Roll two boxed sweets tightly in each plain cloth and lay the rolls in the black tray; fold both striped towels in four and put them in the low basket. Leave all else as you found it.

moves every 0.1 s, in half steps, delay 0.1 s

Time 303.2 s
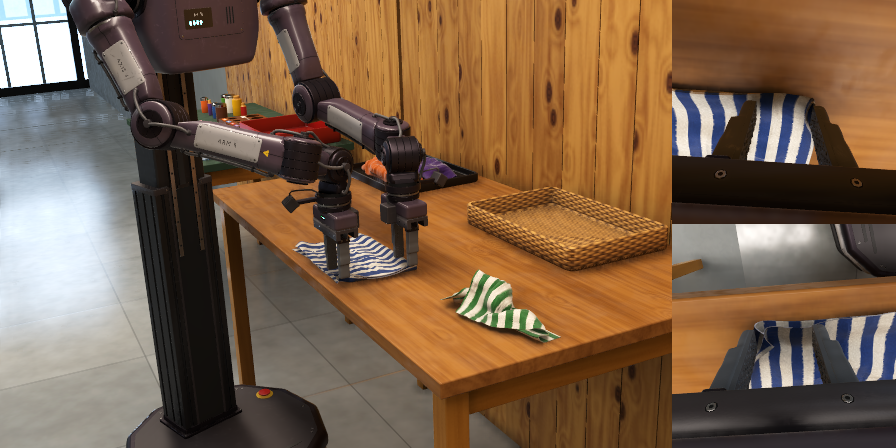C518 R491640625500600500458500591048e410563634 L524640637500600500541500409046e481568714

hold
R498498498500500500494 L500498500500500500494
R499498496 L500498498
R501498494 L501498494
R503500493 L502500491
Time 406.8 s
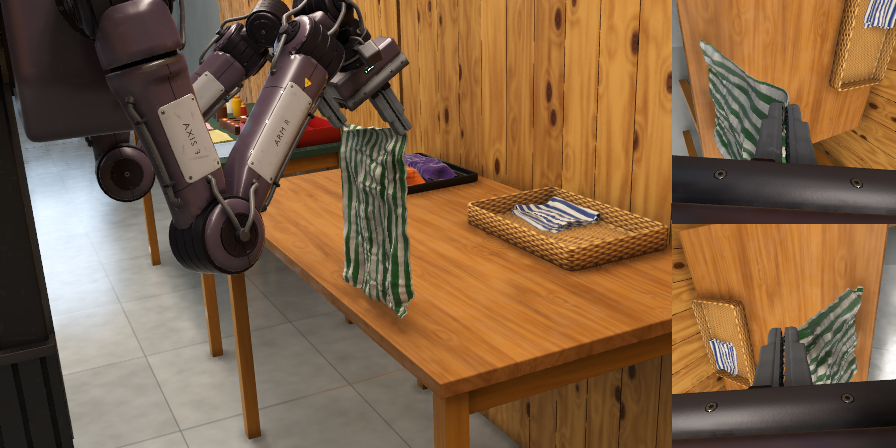C518 R521557553549585521422553466002e459571485 L497563611549585521578447533003e406573580

hold
hold
hold
hold
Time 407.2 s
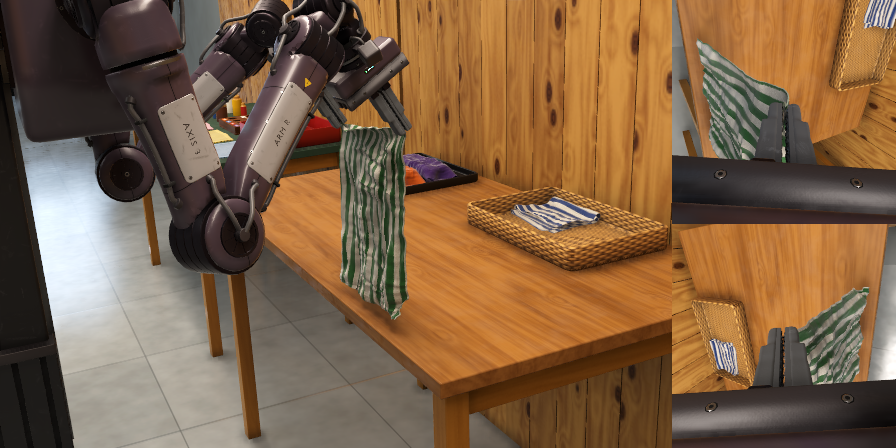C518 R521557553549585521422553466002e459571485 L497564611549585521578447533003e406573580

hold
hold
hold
hold
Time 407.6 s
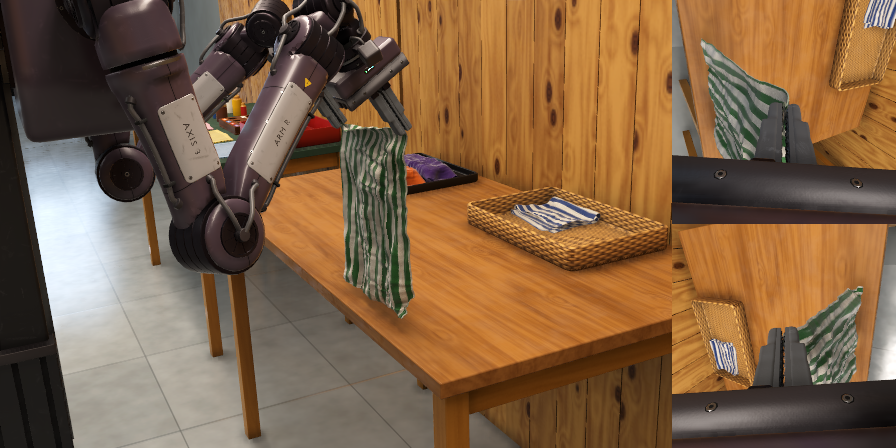C518 R521557553549585521422553466002e459571485 L497564611549585521578447533003e406573580

hold
hold
hold
hold
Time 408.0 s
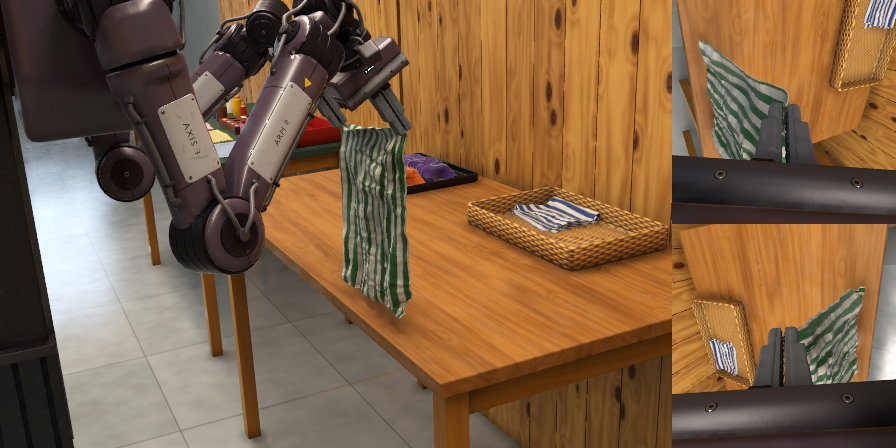C518 R521557553549585521422553466002e459571485 L497564611549585521578447533003e406573580

hold
hold
R502508502 L500504500500498502500
R507516503 L502508502500496502500
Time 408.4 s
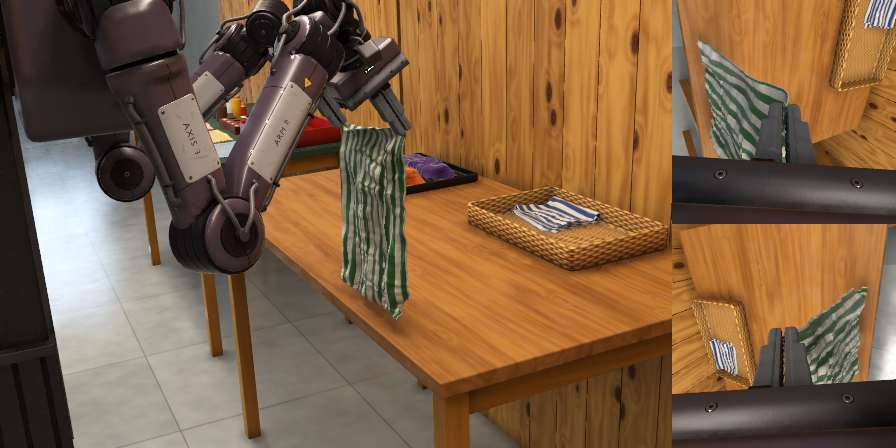C518 R521557553549585521422553466002e459571485 L497564611549585521578447533003e406573580

R511520504502498502500 L505510503
R513520506 L507510505500498500500
R513518506 L511508506
R516514507 L514508508
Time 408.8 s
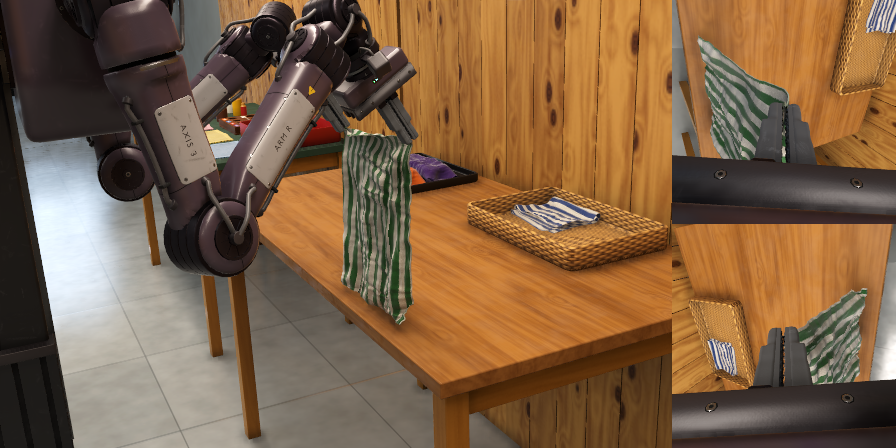C518 R524561554548585522422553466002e457572485 L498566612548585522578448535003e405573583

R518510509 L518508509
R520508509 L520508509
R522508508 L522508510
R522508510500500498500 L522508510
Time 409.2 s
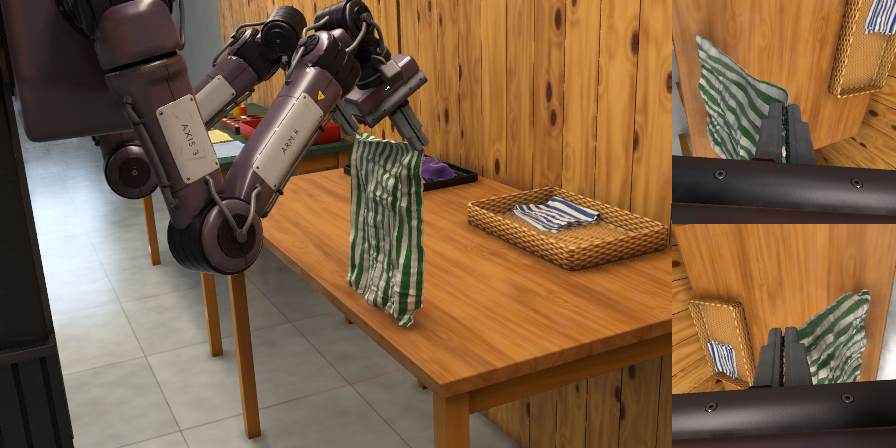C518 R528564556548585522422553466002e459571486 L502568614548585522578448535003e408573587

R525508512 L522508510
R526510511 L525508512
R528508511 L526510511
R529510513 L526510511
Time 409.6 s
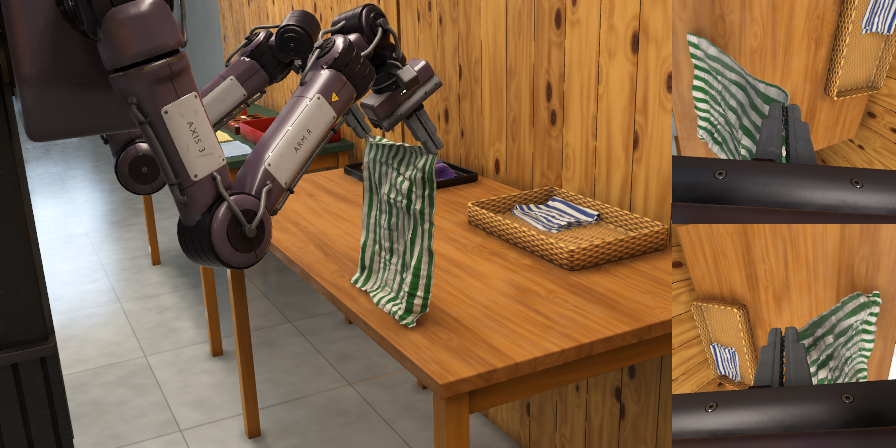C518 R534566559548585522422553466002e461571488 L508570616548585522578448535003e411572591

R529510513 L526510511
R529512513 L526512511
R526516511 L526516511
R526518511 L525520512500500498500
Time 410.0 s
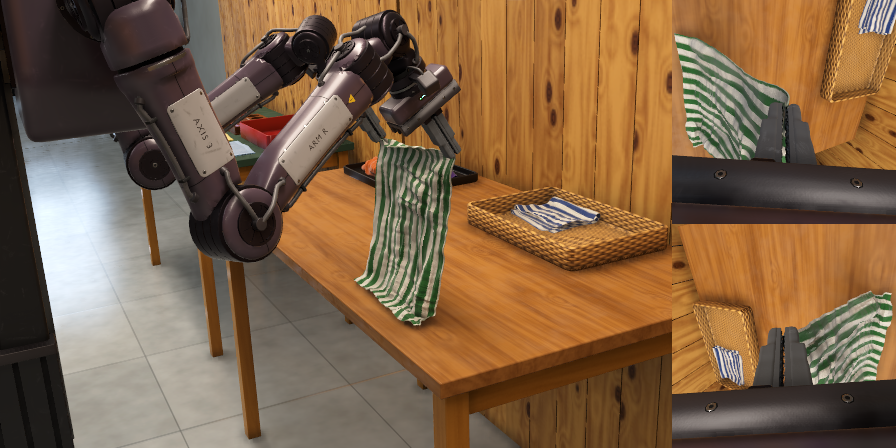C518 R541569562548585522422553466002e464569491 L515573619548585522578448535003e414571596

R524524510 L523522512
R524528510502500498500 L523526512502500498500
R524530510 L524528510502500498500
R524530510502500498500 L524530510
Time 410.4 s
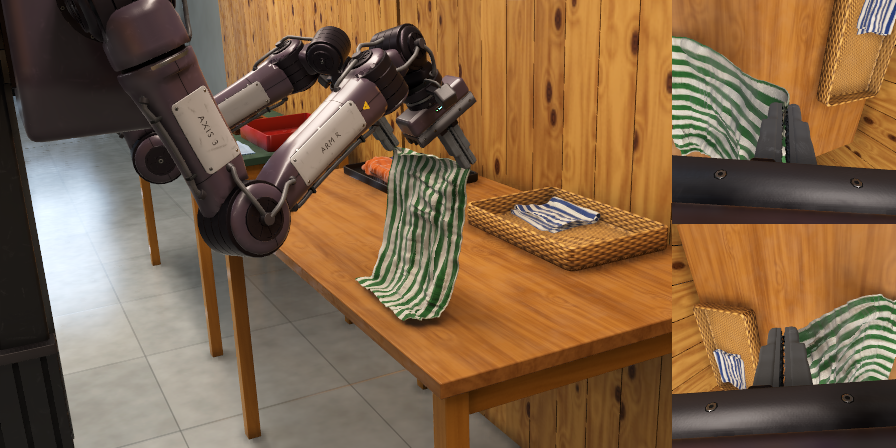C518 R548575565549584522423554466002e467568492 L521579622548585522577447535003e415569603

R525532512 L524532510500500498500
R526534511 L526534509
R526534511502500498500 L526534511502500498500
R524536510 L525536512
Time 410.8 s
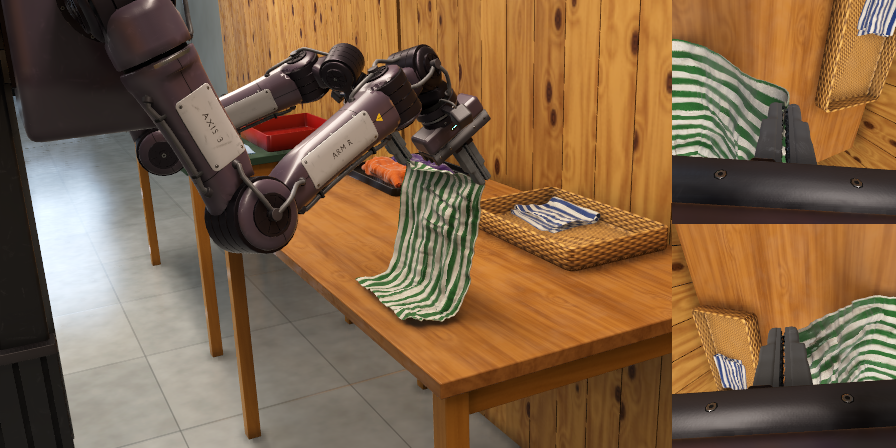C518 R554582567550584522423554466002e469567492 L527586625549584523577446535003e416567610

R524536510 L522536510500500498500
R524534510500500498500 L524534510500500498500
R524534510 L524534510502500498500
R524536508502500498500 L522534510
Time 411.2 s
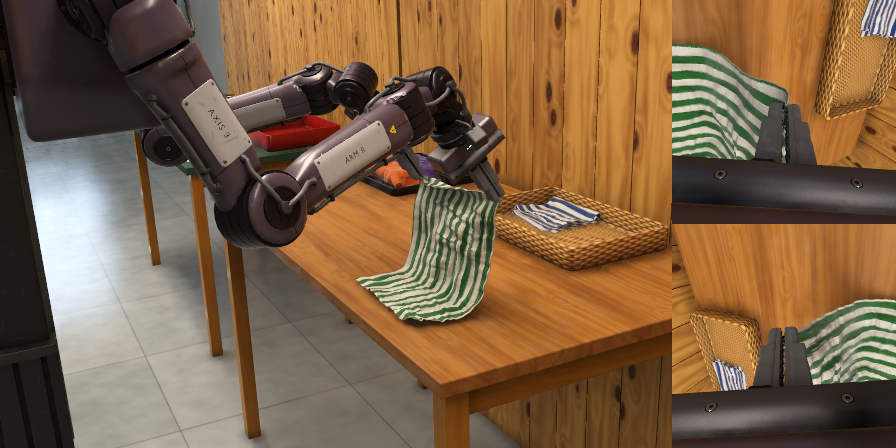C518 R559589570550583523424555466002e472566492 L532593627550583523576445535003e417564617

R522534510 L520534511500500498500
R520532509502500498500 L520532511
R518528509 L520530507502500498500
R515524505 L515524505
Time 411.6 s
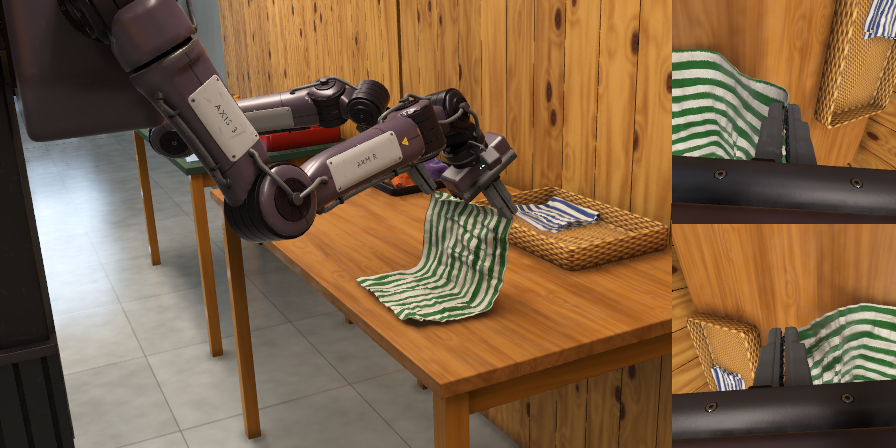C518 R565598572551583523424556467002e475564494 L537602630551583523575444534003e420562619

R509512502 L507512503
R500502500
L498496498
L498498498
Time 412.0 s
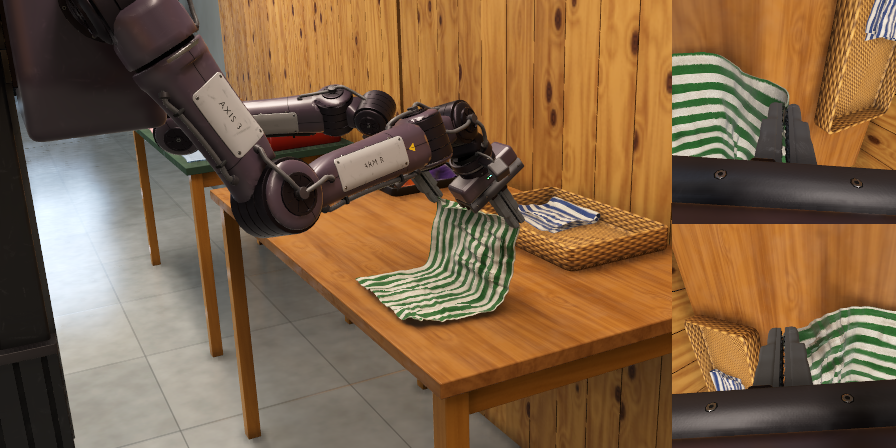C518 R568602574552582524425557467002e476563495 L541606631552582524575443534003e422560620

hold
R500498498
R502498498
hold
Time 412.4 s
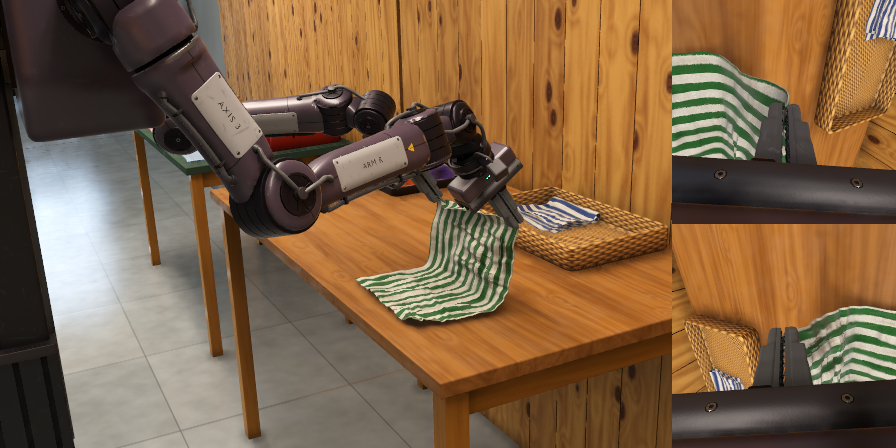C518 R568602574552582524425557467002e476563495 L541606631552582524575443534003e422560620

hold
hold
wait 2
R483508495502500498500 L487506494502500498500
R466516494503500493500 L475514488501500496500
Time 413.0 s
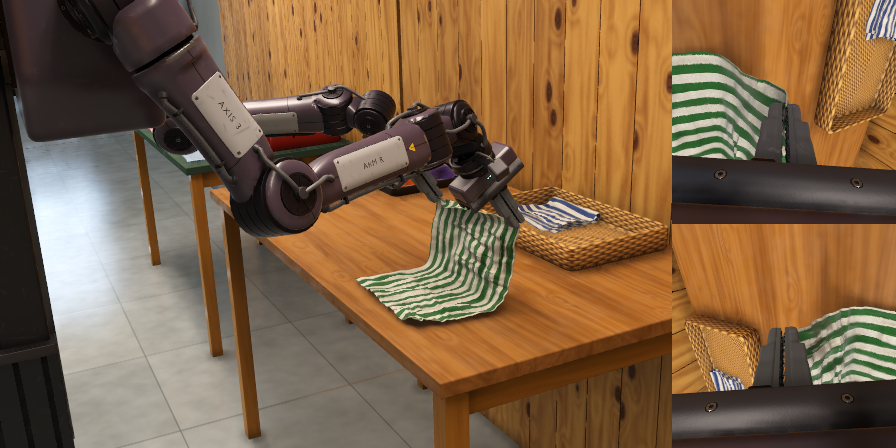C518 R568602573552582524425557467002e476563495 L541606631552582524575443534003e422560620

R458522491503500493500 L467518484503500493500
R455522490503500493500e477512472 L465518484502500491500
R457522489503500493500e477510472 L467520488502500491500
R459524489503500493500e480508469 L470520489503500493500
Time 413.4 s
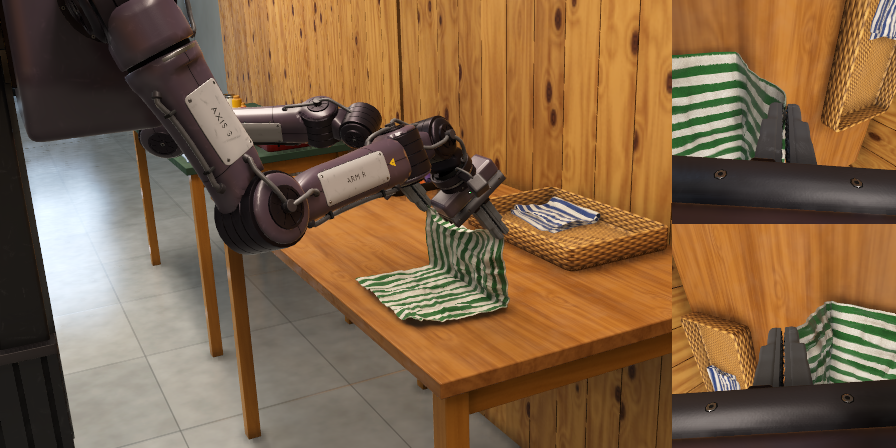C518 R560607572556579525428561468002e471567488 L535610628555579525572439533003e414562623

R463522488503500493500e484506468 L472518489503500493500
R463522486503502493500e486504468 L472518489503500493500
R463520486503500493500e486504470 L472518489505500493500
R463522486502500491500e487502472 L470518489505500493500
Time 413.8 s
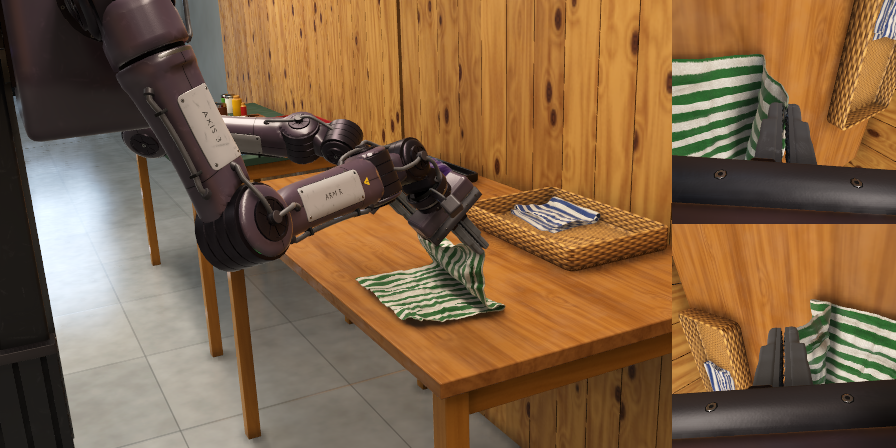C518 R552612569560576527431565470002e467568480 L528614626559576527569435532003e407562626

R463524488502500491500 L470518489503500493500
R464524490503500493500 L470522489503500493500
R466524490505500493500 L470524489504500491500
R466524490505500493500 L470524489504500491500
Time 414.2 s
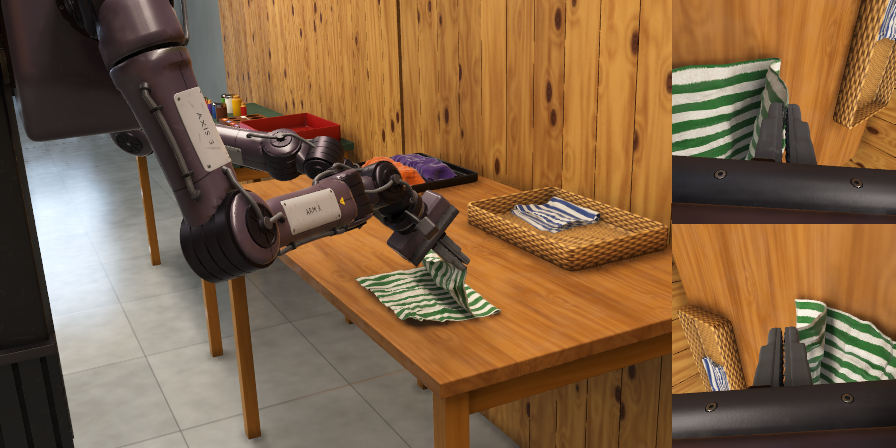C518 R544617567564572528435570471002e464568473 L522619624563572529566431530003e401562628

R466526490503500493500 L472522491503500493500
R468524490503500493500 L474520491503500493500
R470526489503500493500 L474522491503500493500
R472524491503500493500 L474522493503500493500
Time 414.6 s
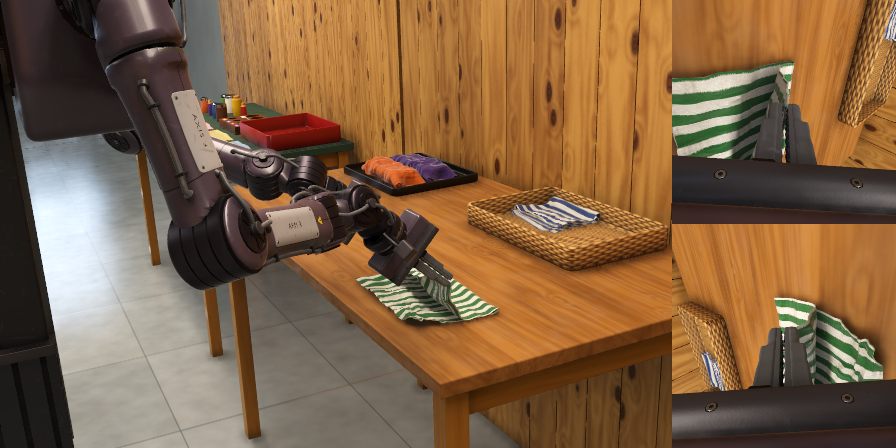C518 R537622565567568530438573473002e462568469 L517624622567568531562427528003e396561630

R472522493503500493500 L476520492503500493500
R472524493501500494500 L478520492503500495500
R474524493501500494500 L480520493503500495500
R477522494503500495500 L483518495503500493500
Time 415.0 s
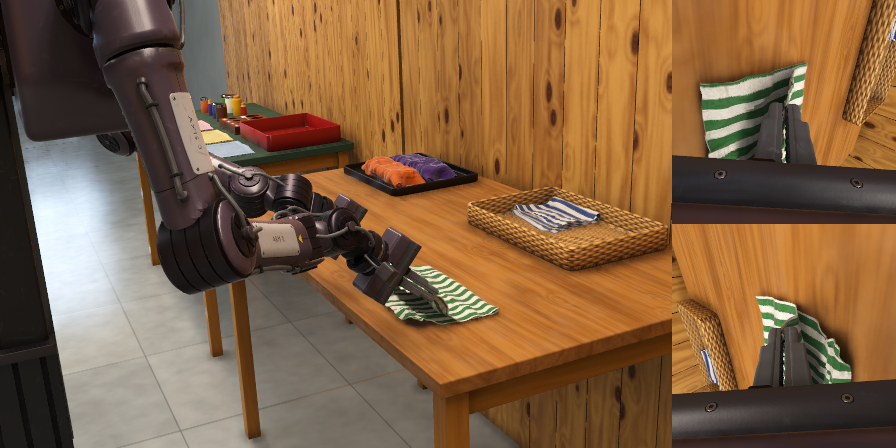C518 R531628563570564532441577474002e459569468 L511629620570564532558423527003e394561629

R479520496503500495500 L483516495
R481520495503500495500 L485516495501500496500
R485518497501500496500 L487518496503500495500
R489518496501500496500 L491516496503500495500
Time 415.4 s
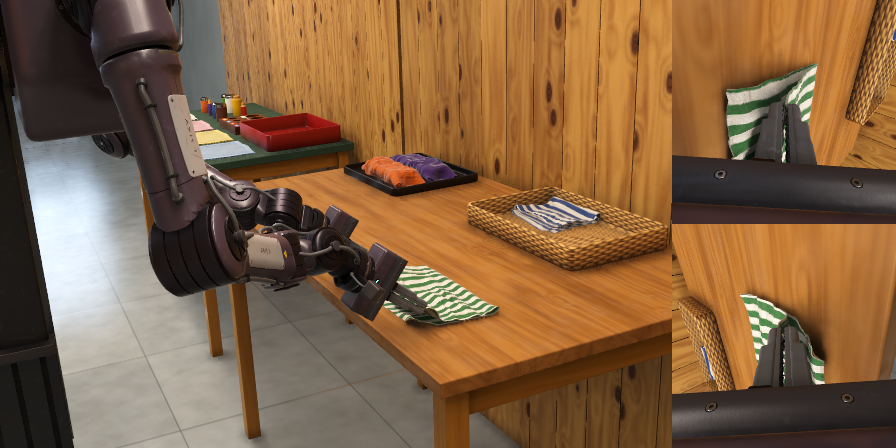C518 R526633562573560533445580476002e456570468 L508634619572561533555421525003e392562628

R494516499 L496514499501500496500
R500514500502500498500 L500512500
R502510500 L502512500502500498500
R502508500502500498500 L504508499
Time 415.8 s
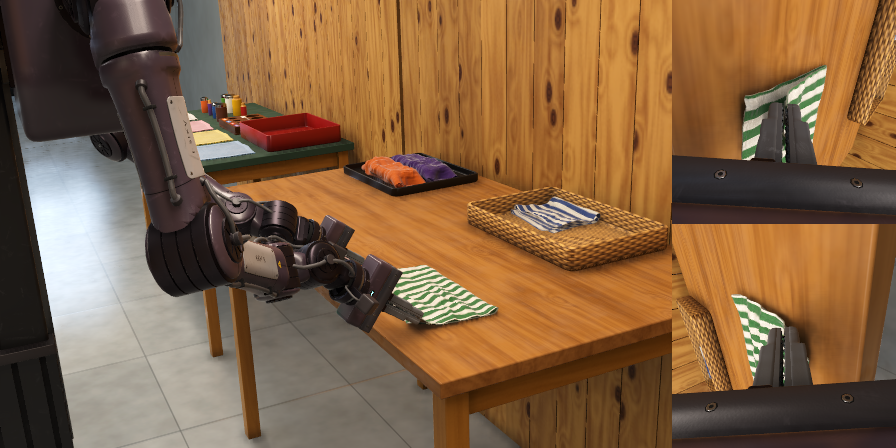C518 R525637562574558533447581476002e455570469 L507637619574558534553419524003e392563626

L500504500
hold
R498498500
hold
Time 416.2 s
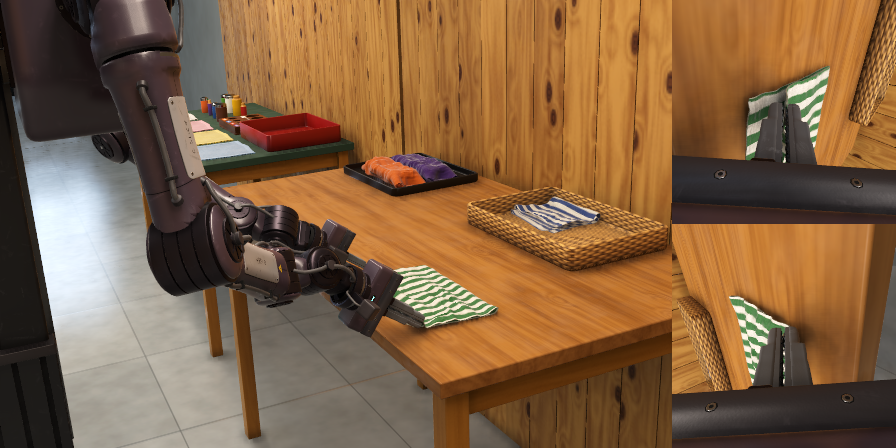C518 R526639562575558534447582477002e455570470 L507639619574558534553418524003e393564625

hold
R500500498 L495498497
L491500496
R498500498 L489500494
R498500498 L488498492
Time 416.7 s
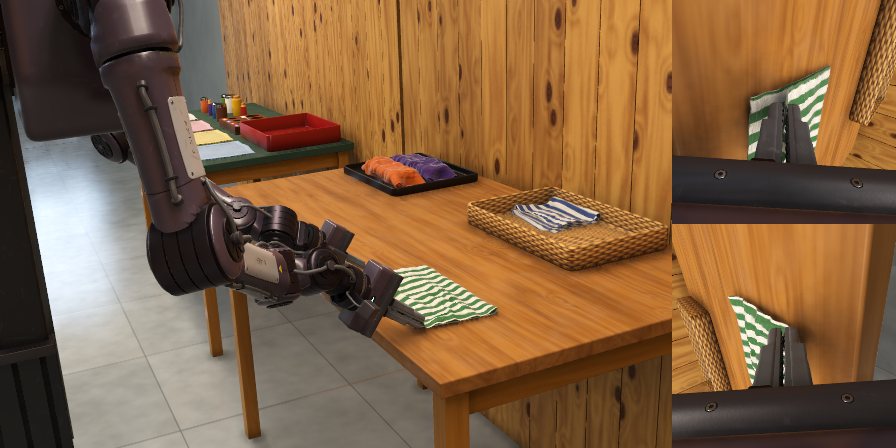C518 R526639562575558534447582477002e455570470 L507639619574558534553418524003e393564625

L489500494
R498500498500500500510 L491500496500500500510
R500500498500500500508 L496500499500500500507
hold
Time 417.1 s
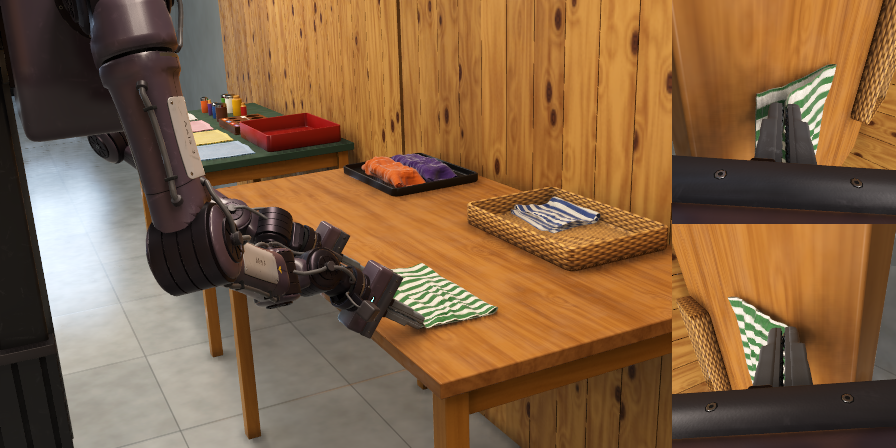C518 R525639562575558534447582477002e455570470 L504639618574558534553418524003e391564625

hold
hold
hold
hold
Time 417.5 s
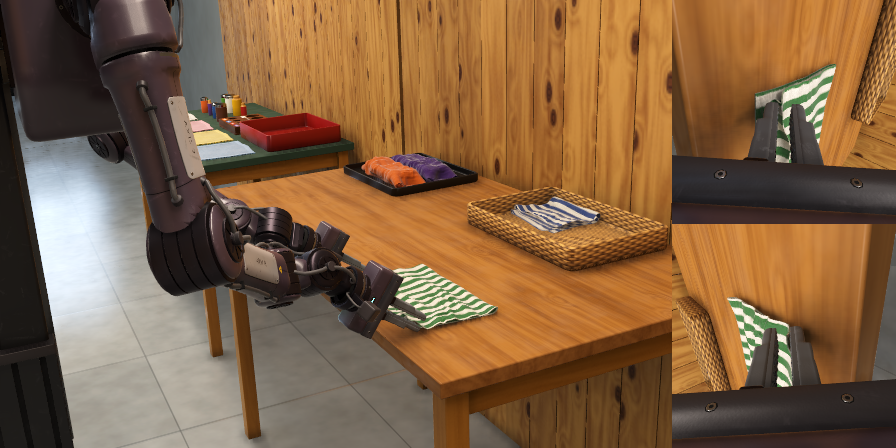C518 R526639562575558534447582477009e455570470 L504639618574558534553418524010e391564625

hold
R495500497 L495498497
R491500496 L491498494500500500504
R489498496500500500505 L486498492
R489498494500500500503 L485498495
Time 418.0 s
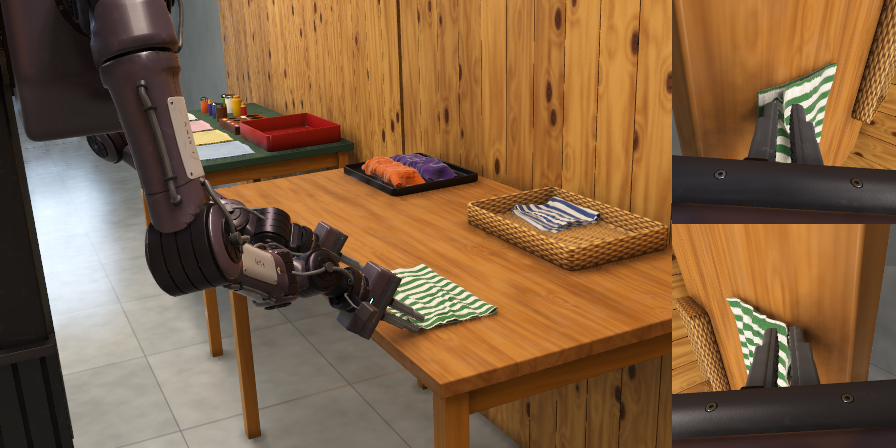C518 R525639562575558534447582477009e455570470 L503639618574558534553419524010e391564625

R486498492 L485498495
R486498492500500500505 L484498493
R484498493 L482496491
R482496491500500500504 L480496489
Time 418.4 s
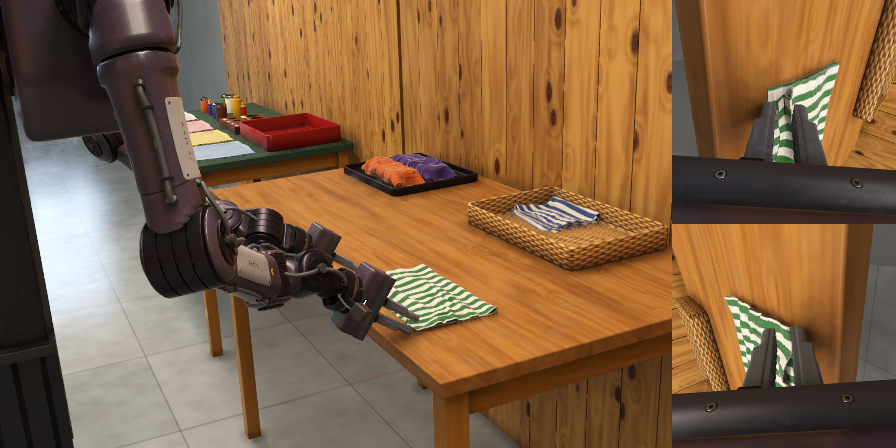C518 R522639560574558533447582477012e454570469 L500639616574558534553419524014e389563625

R480494489 L477494488500500500503
R480492489500500500504 L478492490500500500507
R482486491 L478486490500500502500
R484478491499500504505 L480480489499500504511
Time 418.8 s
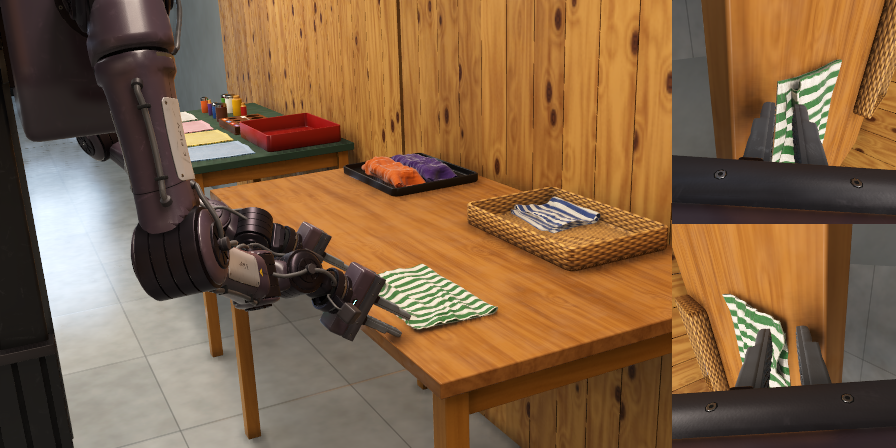C518 R518638558574558533447582476021e452570466 L495638614574558534553419524021e386563626

R482470491496500509500 L482470491496500509500
R482466491494500511505 L480466491494500511504
R484466493496500511500 L482466491496500511500
R487470494496500511500 L487470494496500509500
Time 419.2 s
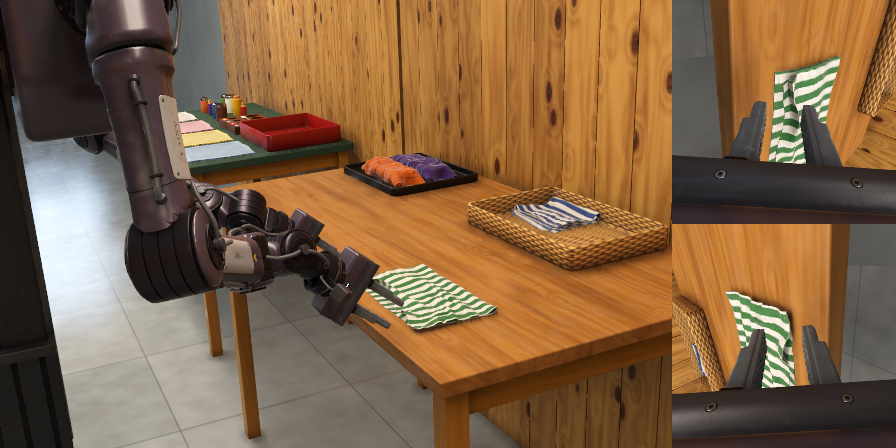C518 R515632557571563532442578474031e452569462 L492632612570563532558423526030e382560630

R493482495 L493482495497500507500
R498494498
hold
hold
R496494503499504506507 L506494497499504506508
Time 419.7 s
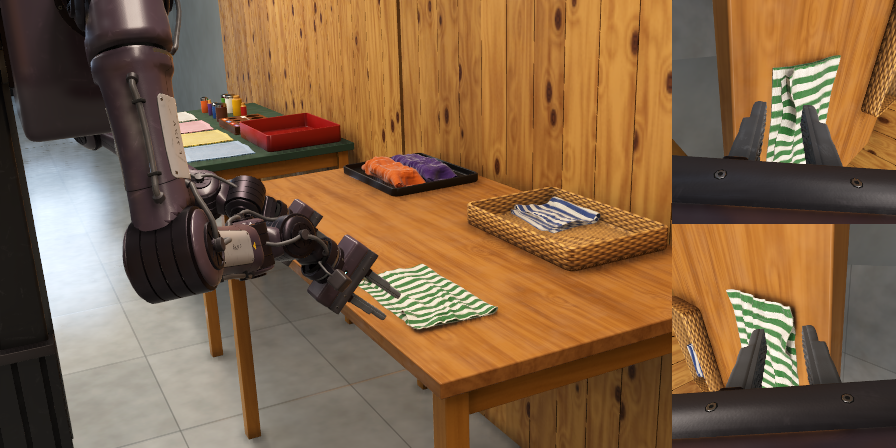C518 R513628556568567530439574473031e452568460 L490628611567568531562426528030e381558631

R497486507497508515514 L513488494497508515515
R498482511495512519500 L519482492495510519500
R498482511496512521520 L521482490496512521523
R498480511496512525500 L522480488494514523500
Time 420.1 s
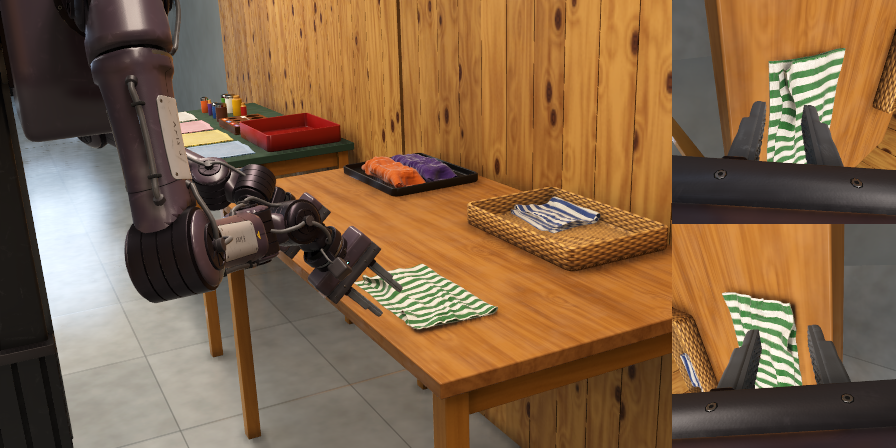C518 R513626558563574525431568475045e452569463 L493626610562574526569433526038e382558633

R496480509494514525508 L522478488494514525508
R496478511494516525500 L522476486495514527500
R496476511495516527507 L524478487493514528508
R496476511493514530500 L524478487493516530500
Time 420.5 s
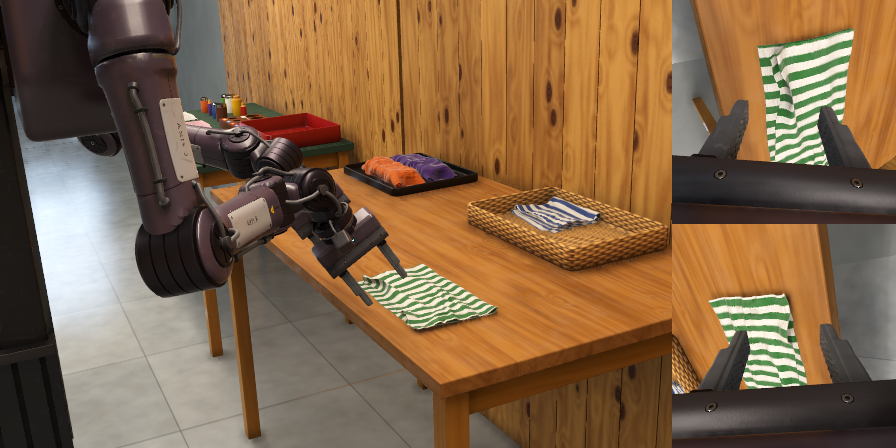C518 R512622560550585516417552481060e453571471 L498622608549585517583448521060e386562627

R496476513493514528508 L524478485495516529507
R496478511495514527500 L524478487495516527500
R496480509494514525507 L522480488494514525508
R494480511494514525500 L520480486494514525500
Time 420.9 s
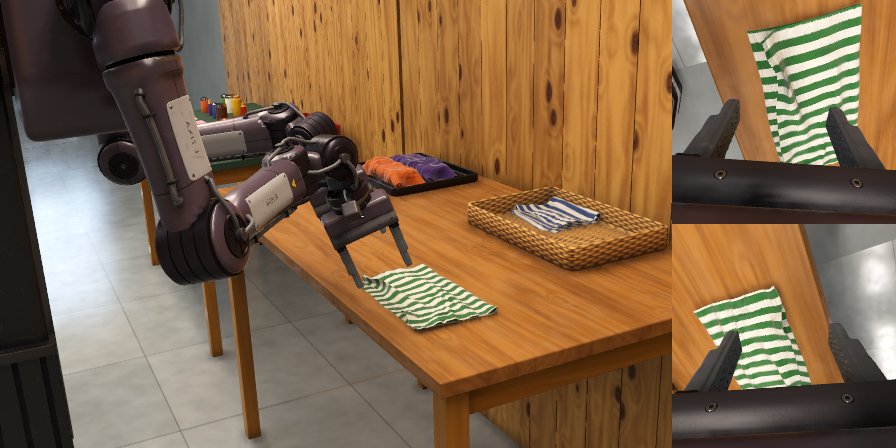C518 R512617563531595508406532488075e456572481 L504617606531595508594468513075e402571606

R496480511496512521500 L518480487496512523500
R497488505498506513500 L510488490496508513500
Le508498488
R496498499
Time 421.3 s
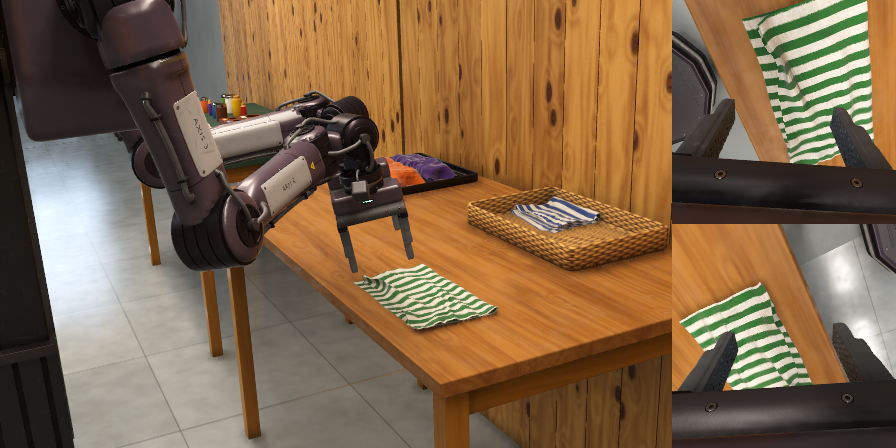C518 R511614565517599502402517495082e458571489 L508614604516599502598483505083e417570591

R496496501500500500508 L496496499502500500507e488504500
R498494502499502504500 L504494497501502504500e503500495
R499490504498506511500 L511490496498506511500
R499490504498506511500 L513488496498506511500
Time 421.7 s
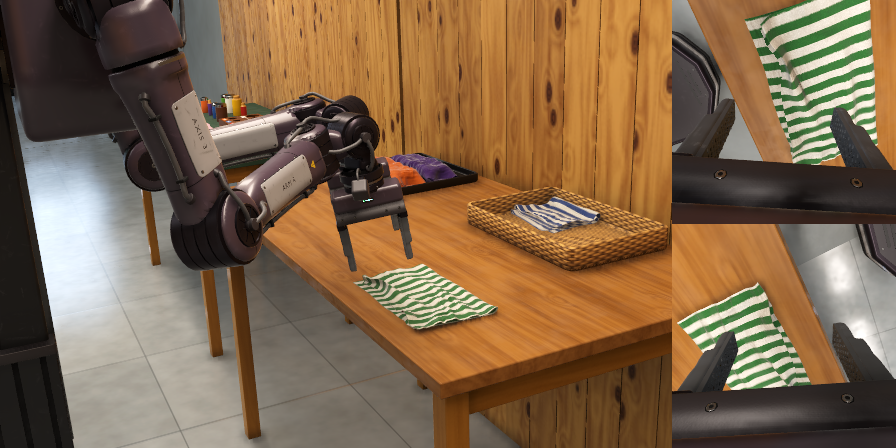C518 R511613566515599502401515496084e459571490 L508613604515599502599485504087e416570590

R500496502499504506500
hold
L494498499500500500500
L496498499
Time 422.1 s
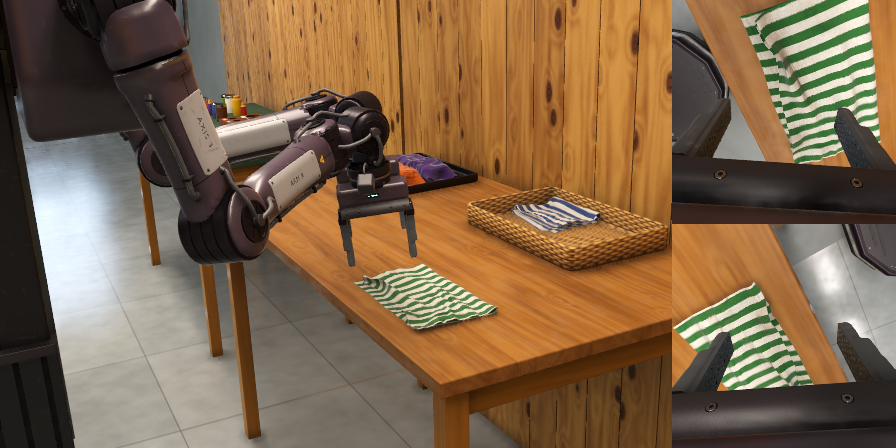C518 R511612566510600501400510499090e460571493 L510612604510599500599490502090e420569588

R498498498
hold
hold
hold
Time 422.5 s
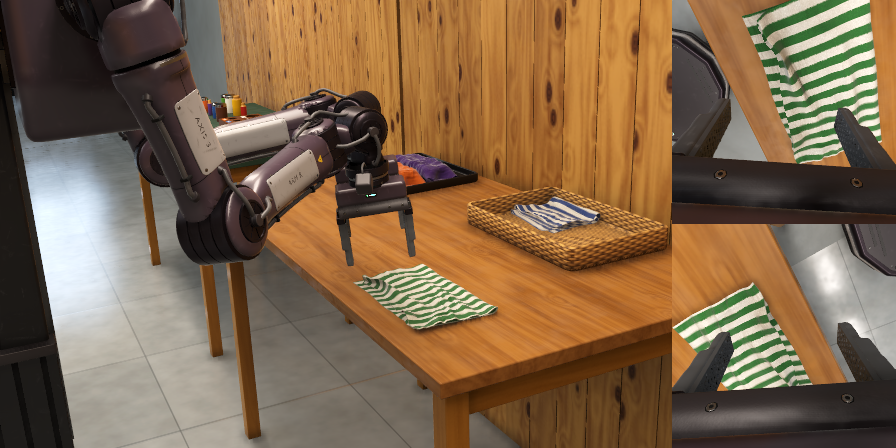C518 R511612566510599501401510499090e460571493 L510612603510600500599490502090e421569588

hold
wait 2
R498500498
hold
hold
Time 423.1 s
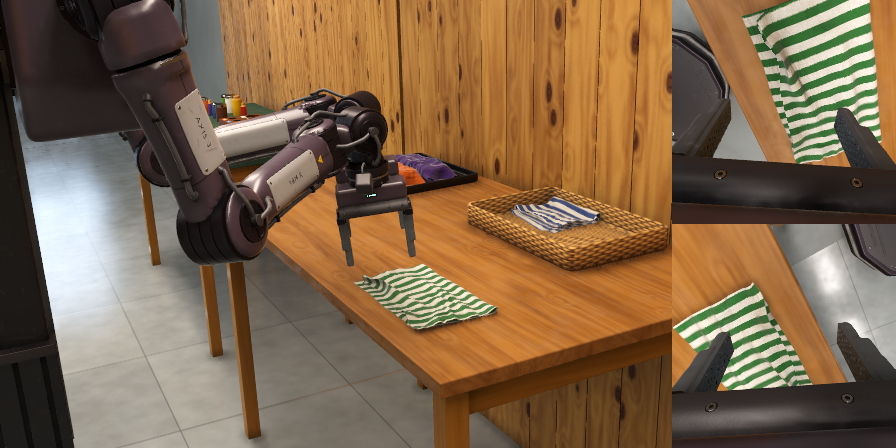C518 R511612566510599501401510499090e460571493 L510612603510600500599490502090e421569588

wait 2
Le495502505
hold
Le491502506
hold
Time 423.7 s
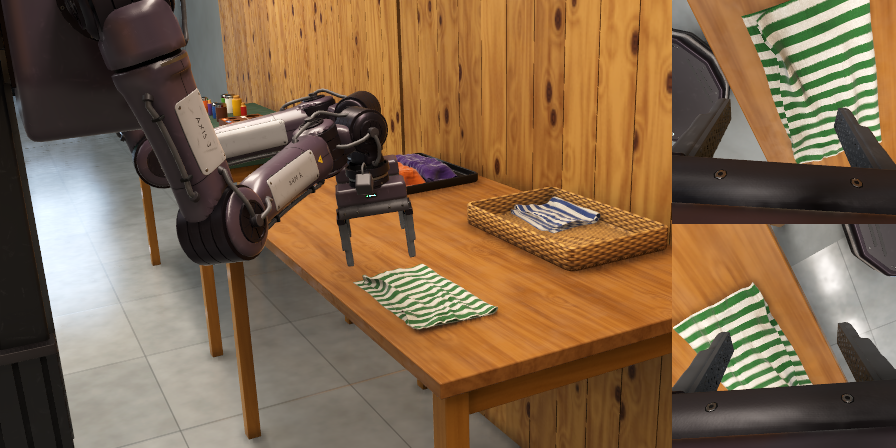C518 R511612566510599501401510499090e460571493 L510612603510600500600490502090e419569588

hold
hold
hold
B500502498
B501506493
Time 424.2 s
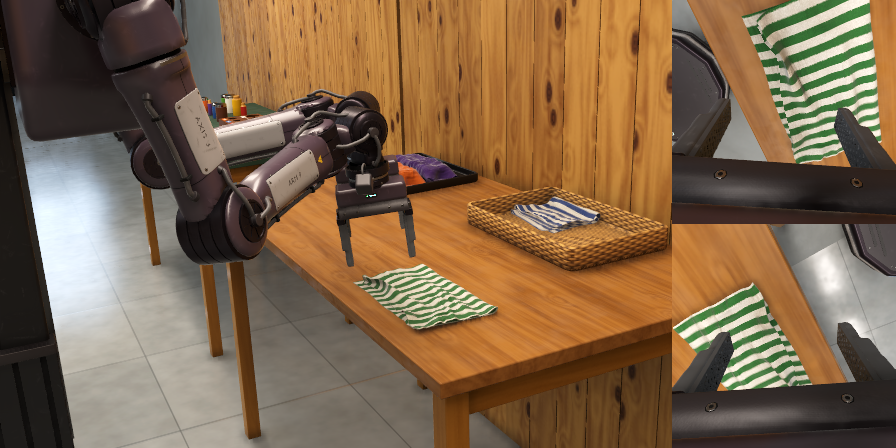C518 R511612566510599501401510499090e459570493 L510612603510600500599490502090e418570588

B502512486
B503519479
B503526472
B504532465
